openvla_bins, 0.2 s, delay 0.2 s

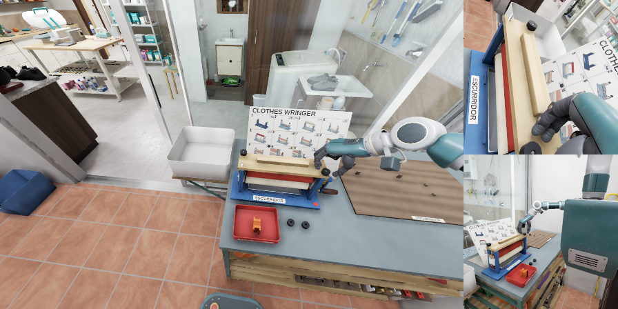R 315 47 532, 0 69 73, -75 -48 46, 37, tips 15 21 124, 24 72 125, 7 73 125, -10 39 65, -21 38 58. Base. Camera 623, 0 -69 -72

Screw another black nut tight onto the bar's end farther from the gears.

117 129 112 128 127 127 97 128 128 128 128 128 128 128 128 128 128 128 128 128 128 128 128 128 128
